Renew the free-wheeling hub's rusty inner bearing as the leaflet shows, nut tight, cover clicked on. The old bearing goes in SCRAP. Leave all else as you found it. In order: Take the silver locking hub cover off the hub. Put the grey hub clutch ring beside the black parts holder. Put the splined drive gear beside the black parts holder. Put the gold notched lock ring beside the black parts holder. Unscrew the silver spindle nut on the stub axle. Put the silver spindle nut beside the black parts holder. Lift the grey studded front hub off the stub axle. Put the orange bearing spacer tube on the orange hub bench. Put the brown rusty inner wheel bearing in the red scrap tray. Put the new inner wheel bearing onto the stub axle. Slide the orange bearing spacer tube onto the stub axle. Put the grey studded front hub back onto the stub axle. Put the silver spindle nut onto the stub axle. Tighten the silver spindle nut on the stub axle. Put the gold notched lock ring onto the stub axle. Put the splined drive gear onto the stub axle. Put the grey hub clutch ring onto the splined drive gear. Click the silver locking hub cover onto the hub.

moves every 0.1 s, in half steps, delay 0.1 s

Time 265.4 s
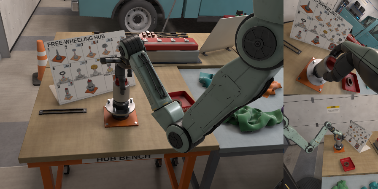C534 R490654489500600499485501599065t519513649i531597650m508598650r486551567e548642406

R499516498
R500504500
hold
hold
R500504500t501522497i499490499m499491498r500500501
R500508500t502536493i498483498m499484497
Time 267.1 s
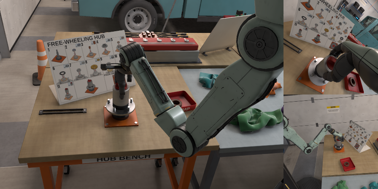C534 R490657489499600500485499599063t520514648i531596650m508596649r486551567e549643404

R502498499
R502494499
R500490500
hold
hold
R500496500
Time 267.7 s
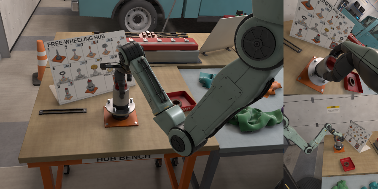C534 R490656489500600500485500599063t520514649i532596650m508596650r486551567e549643405

R500502500t502538492i498482497m499482496
R500502500500498500500t501513499i499494500m500494499
Rt500499500i500501500m500501500
hold
Ri500501500m500501500
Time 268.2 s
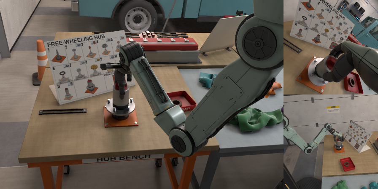C534 R490656489500600500484500599067t520511649i531597650m508597650r486551567e549643404

Rt500501500i500501500m500501500
Rt500498500i500503500m500503500
Rt500494500i500507500m500507500r500499504
Rt500492500i500509500m500510500r500497507
R502500499500502500500t500493500i499510500m500511500r500498509
R502494499t500493500i499510500m500510500r500499507
R500468500t500495500i499508500m500508500r500500505
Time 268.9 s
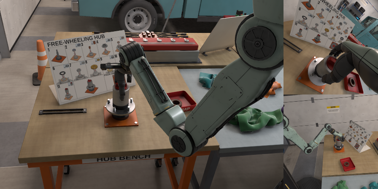C534 R490656489500600500485500599087t520503649i531609650m508610650r486549575e549643405

R500438500i500504500m500504500r500500503
R500418500i500501500m500501500r500500502
R503414497i500499500m500499500
R516430479
R529452459m500499500
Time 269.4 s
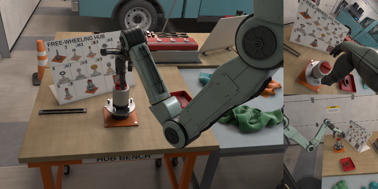C534 R491640489500600501485499599097t520498649i531614650m508615650r486549579e543639411

R536476450
R535494452
R522502472
hold
hold
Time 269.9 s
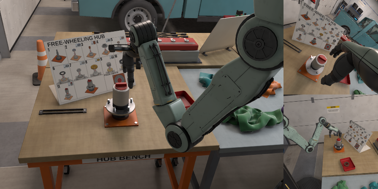C534 R499633478499600501485499599096t520498649i531614650m508614650r486549579e546641407

hold
hold
hold
hold
hold
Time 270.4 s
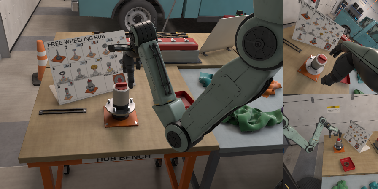C534 R499633478500600500485500599096t520498649i531614650m508614650r486549579e546641407

hold
hold
hold
hold
hold
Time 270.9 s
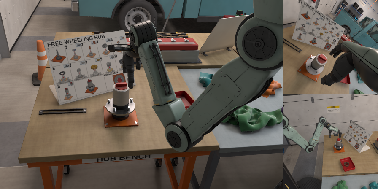C534 R499633478500600500485500599096t520498649i531614650m508614650r486549579e546641407

hold
hold
hold
hold
hold
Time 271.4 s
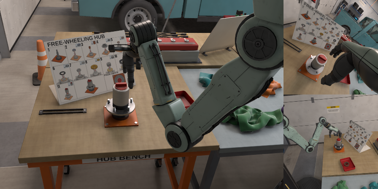C534 R499633478500600500485500599096t520498649i531614650m508614650r486549579e546641407

done
